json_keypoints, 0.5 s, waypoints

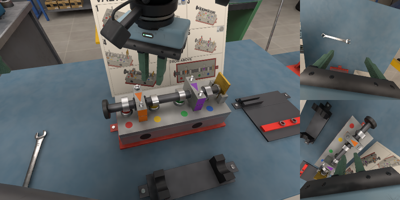R 452 38 1014, 1 0 -100, 24 97 0, 24. L 361 337 1038, -1 1 -100, 94 35 -1, 96. Base. Head 8 51. Camera 211 11 1232, 62 8 -78, 13 -99 0
{"right": {"points": [451.8, 38.1, 1134.5, 447.2, 16.8, 1014.5, 457.7, 59.2, 1014.5]}, "left": {"points": [362.5, 336.1, 1157.6, 415.5, 357.1, 1037.3, 307.2, 316.8, 1038.0]}, "base": [0.0, 0.0, 0.000], "head": [0.134, 0.893]}

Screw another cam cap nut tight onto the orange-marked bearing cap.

{"right": {"points": [457.2, -88.9, 1136.4, 464.1, -109.8, 1016.5, 450.6, -68.3, 1016.4]}, "left": {"points": [363.0, 335.0, 1157.7, 415.9, 356.1, 1037.3, 307.6, 315.9, 1038.1]}, "base": [0.0, -0.1, 0.000]}
